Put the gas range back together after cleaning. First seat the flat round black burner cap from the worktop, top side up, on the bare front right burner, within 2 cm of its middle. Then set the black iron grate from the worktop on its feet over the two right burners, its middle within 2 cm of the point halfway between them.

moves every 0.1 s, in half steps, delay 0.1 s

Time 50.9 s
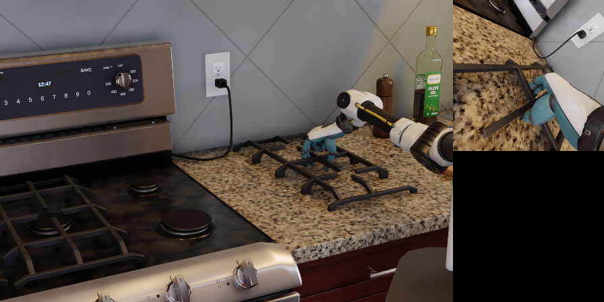C518 R561674751490599512409486540033t515519624i524574626m506559625r490540566l479539560e620634663

Rm500495500
Rm500495500
Rm500495500
Rt500508499i500496499m500499499l500500499
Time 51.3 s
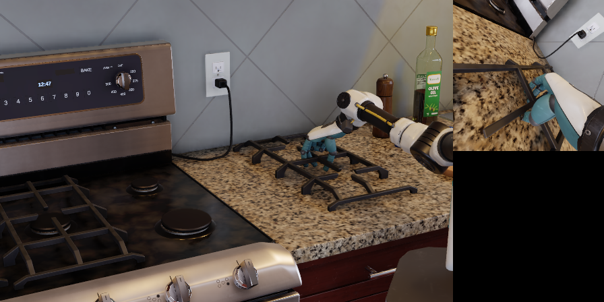C518 R561674751490599512409486540030t515519624i524574626m506553625r490540566l479539560e620634663

Rt501516497i499492499m500496497r500500497l500500497
Rt501516497l501500497
Rt501514497i499492499m500495497r500500497
Rt502515497i499490498m499494497r500500497l501501497
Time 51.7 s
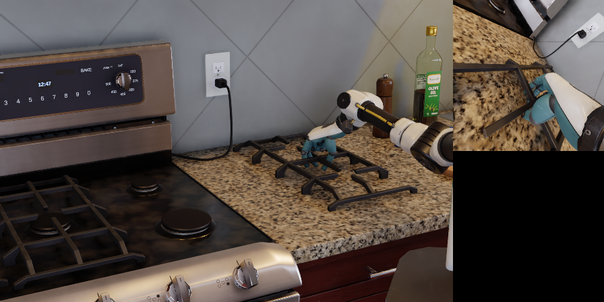C518 R561675751490599512409486540022t515525623i523572625m506551624r490540563l479539557e620634663

Rt502518495i499489497m499493496
Rt502519495r500500497l500500498
Rt503521494i499488497m500492496r500501497l500500498
Rt503521494i499488498m500492496l500500498
R501488494t504526492i499485497m499490495r500501497l500501498
R501482494t504527491i499484497m499489495l500501498
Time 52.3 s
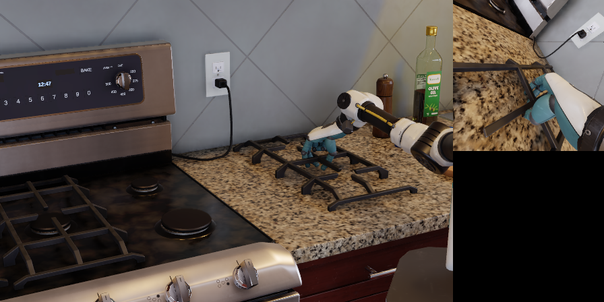C518 R561675751490599512409486539017t514527623i523570624m506549623r490541558l479540553e620634663

R501470494502500500500i499484496r500501498
R503454495t507528491m502489494l500501499
R509436491505500503500t505529490r499501499
R519420481505500505500
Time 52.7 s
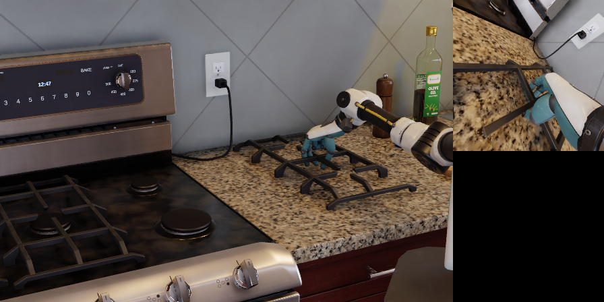C518 R561673751490599511409486539017t514527623i523570625m505549624r490542556l478541551e621634663

R526410474505500505500
R525422474
R515446480
hold
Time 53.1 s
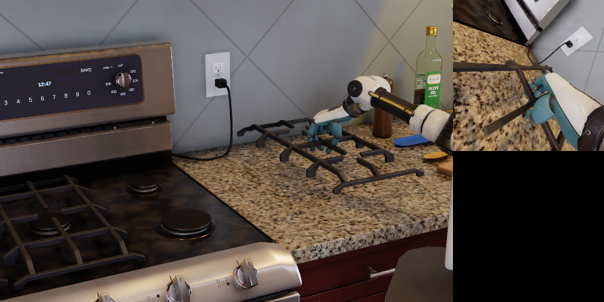C518 R565661748487598513409483539017t513528623i522570625m504549624r489542556l478542551e636627665

hold
hold
hold
R507478491502500502500
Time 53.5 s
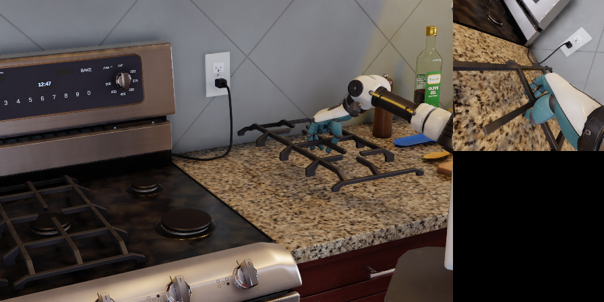C518 R564661748487598513409483539017t513528623i522570625m504549624r489542556l478542551e635627665

hold
R508478485502500500500
R509480478499500494500
R507480467496498488500
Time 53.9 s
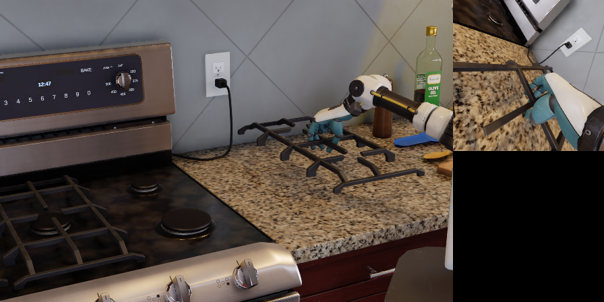C518 R565661747488598513409484538017t513528623i522570625m504549624r489542556l478542551e637626665

R501480451494496485500
R481480438496492486500
R457480429499488494500
R439482428
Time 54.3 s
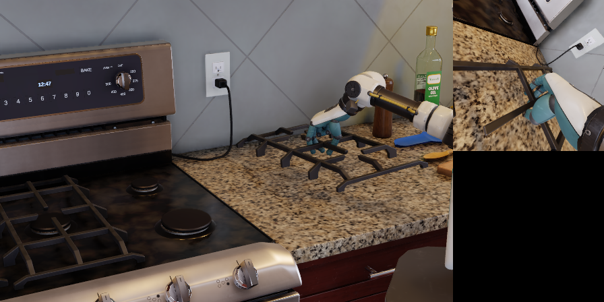C518 R561661737497600509406494534016t513528623i522570625m504549624r489542556l478542551e638627665

R433482429503502504500
R431480431503510508500
R434480435503510510500
R432480437506506511500
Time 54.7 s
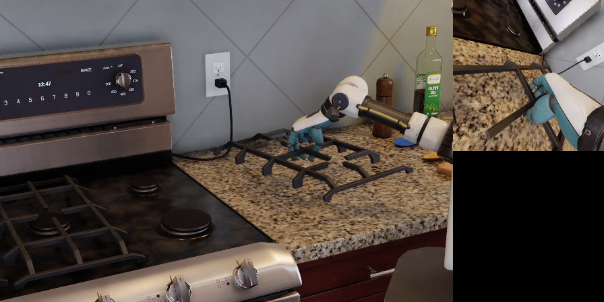C518 R548661725494599510407491537016t511529622i523570625m504550624r489542556l478542551e635633663

R430480437506502511500
R426482438505500509500
R423480443505500507500
R421480447503500506500
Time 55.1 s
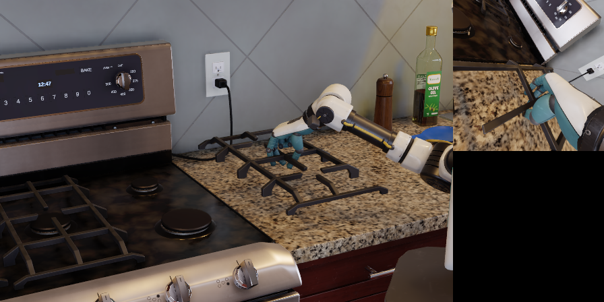C518 R533661714489599513409484538016t514528623i522570625m504549623r489542556l478542551e625645658

R420480451
R418480453
R418478453
R418476453
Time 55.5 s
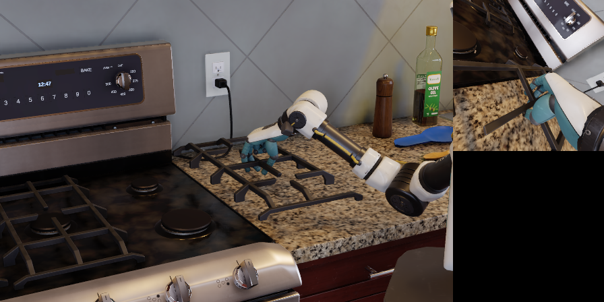C518 R516661705487598513409484538016t513528623i522570625m504549624r489542556l478542551e604654649

R418476453
R418476453
R418478451
R417476456
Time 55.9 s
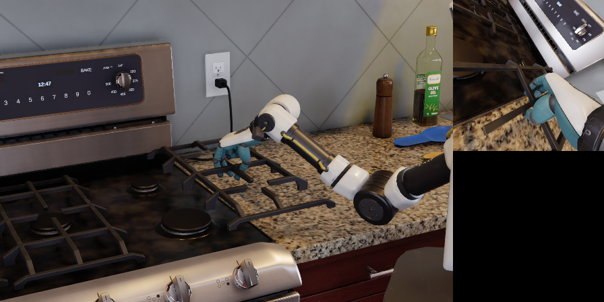C518 R499662696488598513409484538016t513528623i522570625m504549623r489542556l478542551e585654638

R415476460
R416474466
R417474472
R424472477
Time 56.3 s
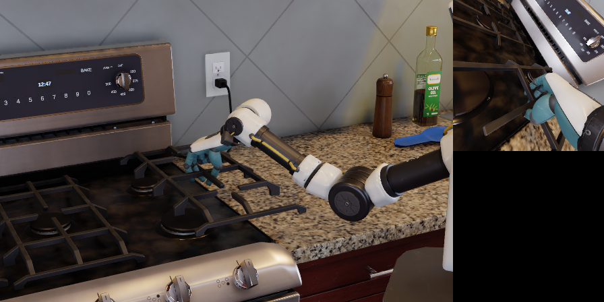C518 R481662690488598512409484538016t513528623i522570625m504549624r489542556l478542551e570648629

R436472479
R451472483
R466472487
R482472490
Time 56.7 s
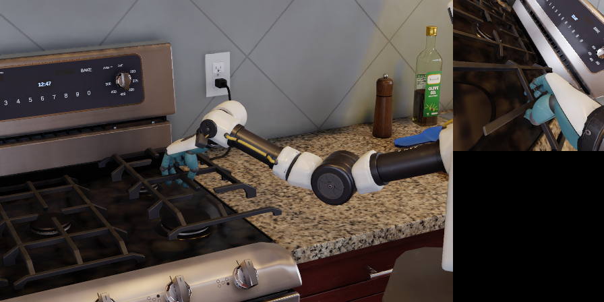C518 R468662686488599513409484538016t513528623i522570625m504549624r489542556l478542551e559637625

R495472493
R501474494503500504500
R503474495
hold
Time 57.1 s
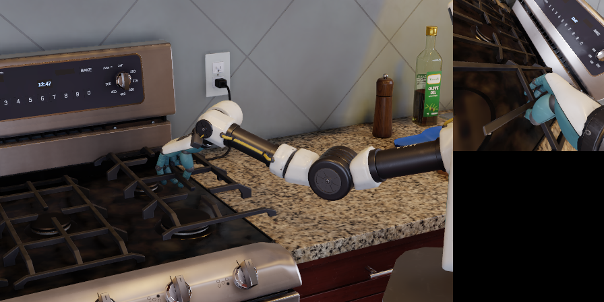C518 R466662686487598513409483538016t513528623i522570625m504549624r489542556l478542551e558634624

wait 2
R505474495
R505470495
R505468495
hold
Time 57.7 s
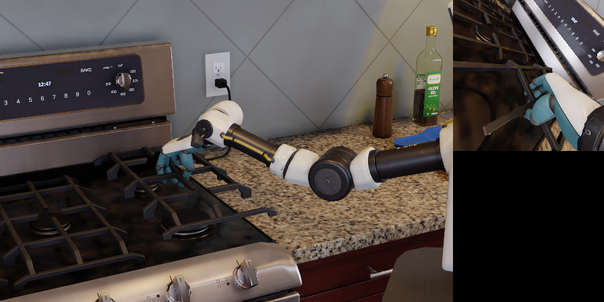C518 R466661686487598513409483538016t513528623i522570625m504549624r489542556l478542551e558634624

hold
hold
R503474495
hold
Re493490505
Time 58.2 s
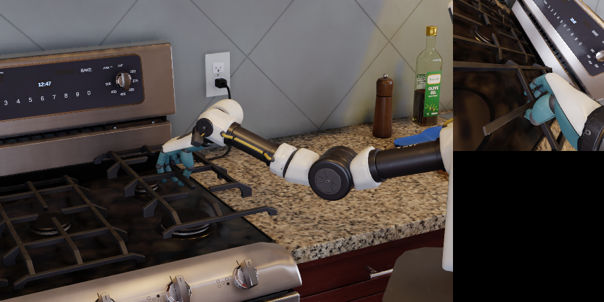C518 R466661686487598513409483538016t513528623i522570625m504549624r489542556l478542551e558634624

Re493496505
R503474493e491502505
Re491502505
Re489506508
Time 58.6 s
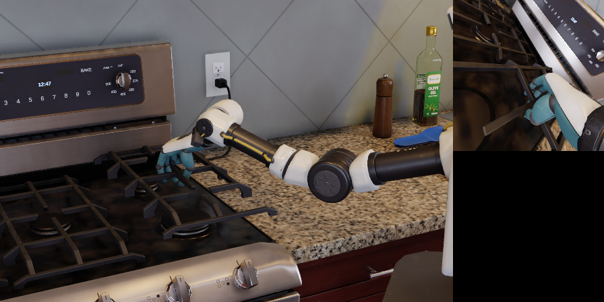C518 R466661686487598513409483538016t513528623i522570625m504549624r489542556l478542551e557637624

R505472493e489508508
Re489508508
Re489504508
Re487504508
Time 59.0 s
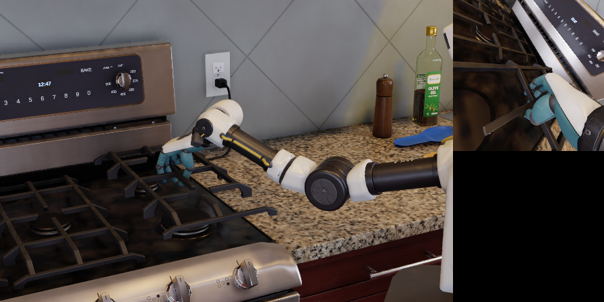C518 R466661686487598513409483538016t513528623i522569625m504549624r489542556l478542551e556641625

Re487506508
Re487506508
Re487506508
Re487506508
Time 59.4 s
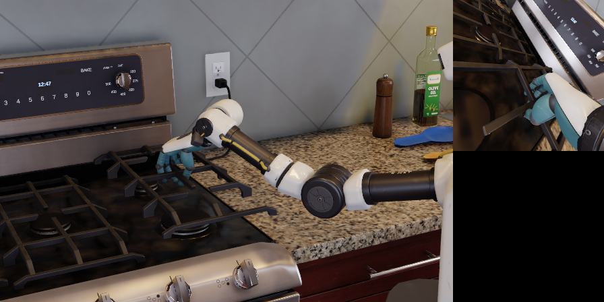C518 R466661686487598513409483538016t513528623i522570625m504549624r489542556l478542551e554646626

Re487506508
R503474495e487504508
Re489498506
hold
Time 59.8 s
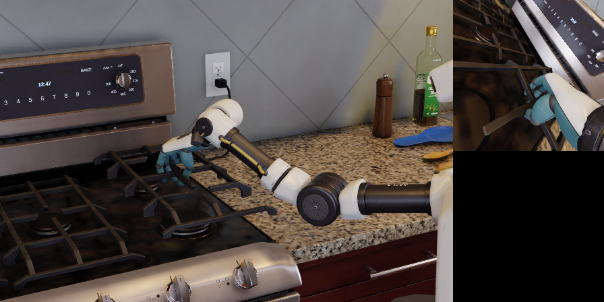C518 R466661686487598513409483538016t513528623i522570625m504549624r489542556l478542551e552650627

R505472493e496486503
Re498490500
hold
hold
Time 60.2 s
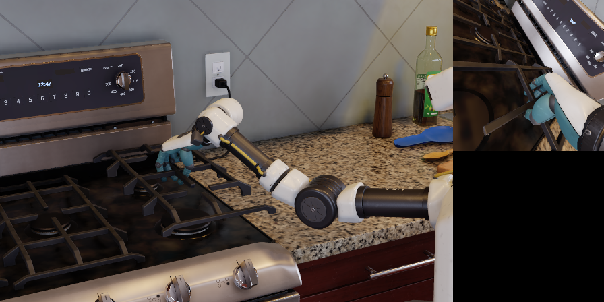C518 R466660686487598513409483538016t513528623i522569625m504549624r489542556l478542551e551652627

hold
hold
R495482493500498502500
R484484490
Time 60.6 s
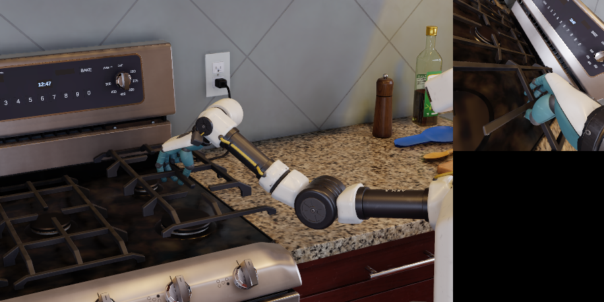C518 R466660686487598513409483538016t513528623i522569625m504549623r489542556l478542551e551651627

R472490490499498504500
R466494489499498504500
R472500490
R480502491
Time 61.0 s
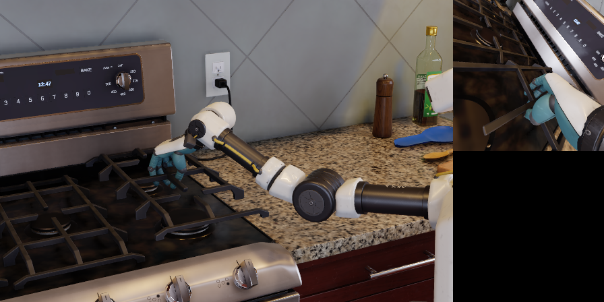C518 R459664685486598511409483537016t513528623i522570625m504549624r489542556l478542551e549644625

R493500493
R501494494
R505486493
hold
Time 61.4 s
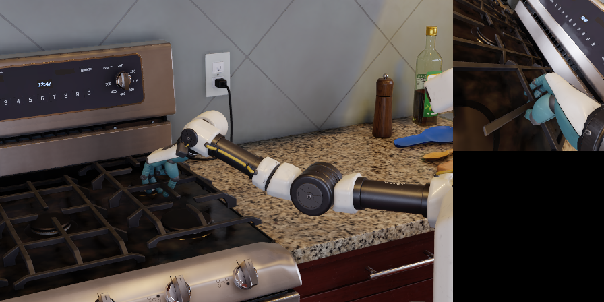C518 R457668685486598511409483537016t513528623i522569625m504549624r489542556l478542551e549644625

hold
hold
hold
hold
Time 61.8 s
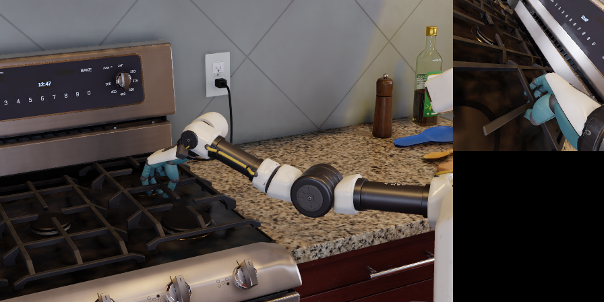C518 R457668685486598511409482537016t513528623i522569625m504549624r489542556l478542551e549644625

R509476493
R511476492
hold
hold
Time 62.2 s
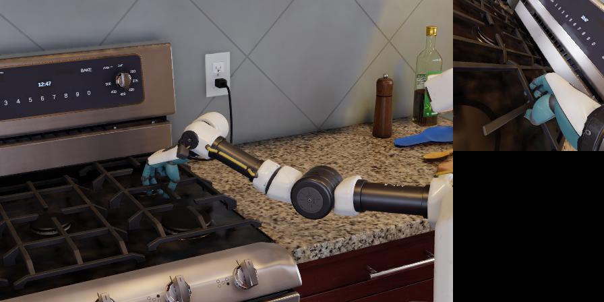C518 R457669685486598511409483537016t513528623i522569625m504549623r489542556l478542551e549645625

hold
R505484493
R503494493503500504500
R503500493
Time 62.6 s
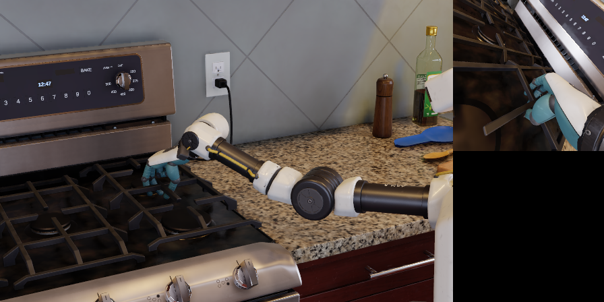C518 R457669685486598511409482537016t513528623i522569625m504549624r489542556l478542551e549646625

R505496495
R507492495
R507490493
R505490493
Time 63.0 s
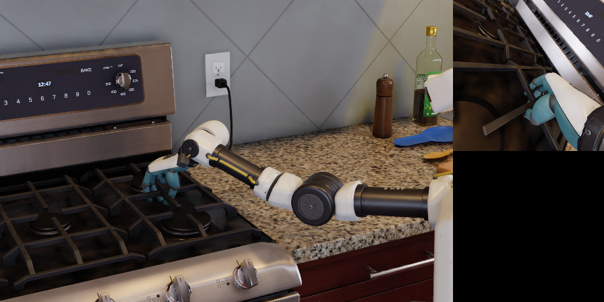C518 R457674685485598512409482537016t513529623i522569625m504549623r489542556l478542551e549650625

R505490493
R505492493
hold
hold
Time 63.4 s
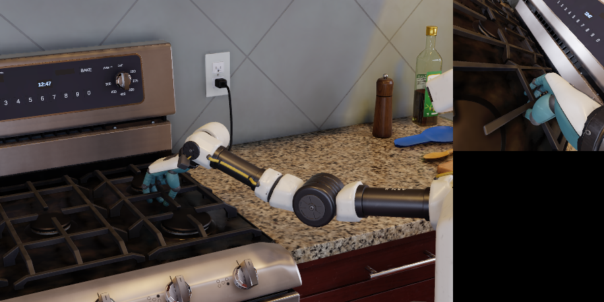C518 R457674685484598512409481537015t513529622i522570625m504548623r489542556l478542551e550649625

R506502497t502514496i500492498m500495497
R506502499t500499500i500500501m500499500
Rt500498500i500502500m500502500
Rt500496500i500503500m500504500
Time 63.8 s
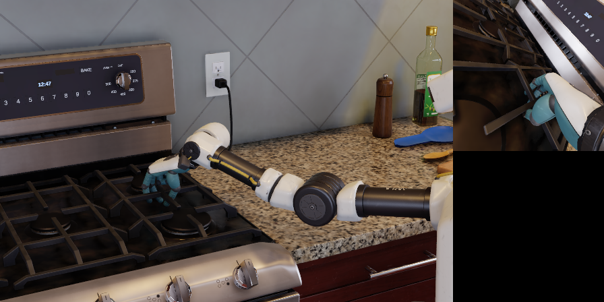C518 R457674685484598512409480537018t512527622i522572626m504549624r489542556l478542551e550649625

Rt501490501i501510500m499518501r500499502l500499501
Rt502483501i501516500m500533501r501497503l501497503
Rt502490501i501512500m501528500r500499506l500499504
Rt502496501i501501500m502514500r500499504l501499503
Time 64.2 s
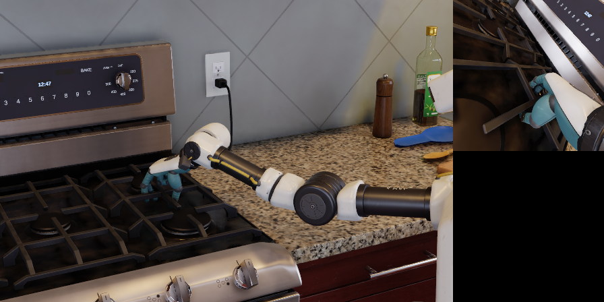C518 R457674686484598512409480537048t514516623i523584625m504574625r490540558l478540553e550649625

Ri501494500m502501501r500500503
R503498495t502498501m501498501r500500502l500500503
R503488495i500496500r500500502
R503474495t502498501r500500502l500500503
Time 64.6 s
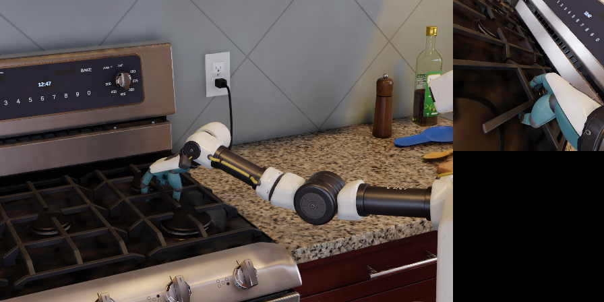C518 R458674686484598512409481537050t515515624i524580625m506580625r490540563l478539557e550649625

R503458493r500500502
R507450493t500501500r500500502
R520438487t499501500r500500502l501500501
R538426482
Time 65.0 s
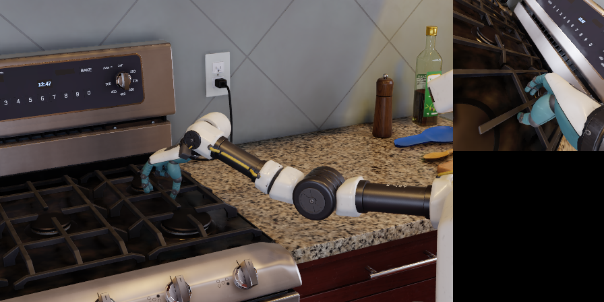C518 R458666685484598512409481537051t516514625i524579625m506580625r490540565l478539559e549646625

R557432475
R570444469
R570456467
R564460470
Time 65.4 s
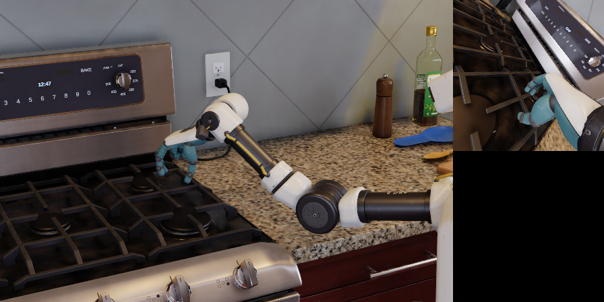C518 R471653680484598513409480537050t515514625i524579625m506580625r490540566l479539559e552657626

R549468479
R536478485
R521486489
hold
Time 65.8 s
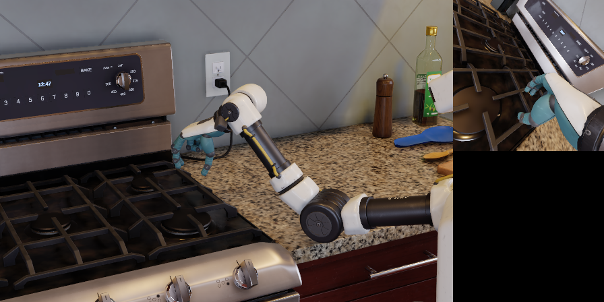C518 R479649677484598513409480537050t515514625i524579625m506580625r490540566l479539559e553660627

hold
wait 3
R502498498
R500500500
R498502500
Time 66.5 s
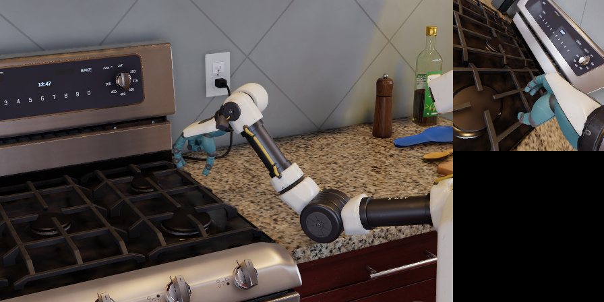C518 R479649676484598512409481537050t515514625i524579625m506580625r490540566l479539559e553660627

hold
hold
hold
hold
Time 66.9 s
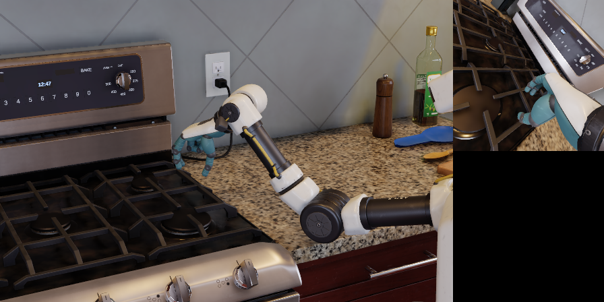C518 R479649677484598512409481537050t515514625i524579625m506580625r490540566l479539559e554660627

hold
hold
hold
hold
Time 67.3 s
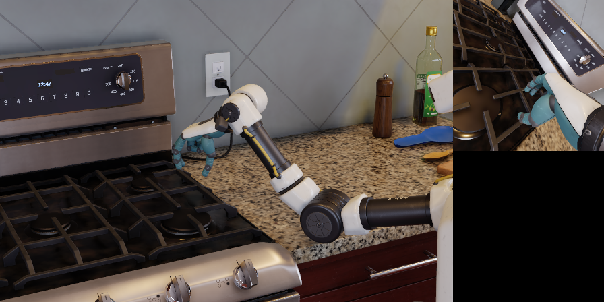C518 R479649677484598512409481537050t515514625i524579625m506580625r490540566l479539559e554660627

hold
hold
hold
hold
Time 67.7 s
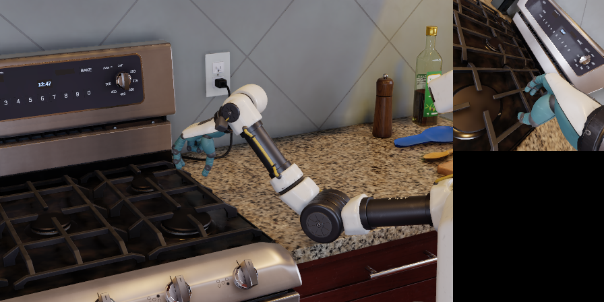C518 R479649677484598512409481537050t515514625i524579625m506580625r490540566l479539559e554660627

done
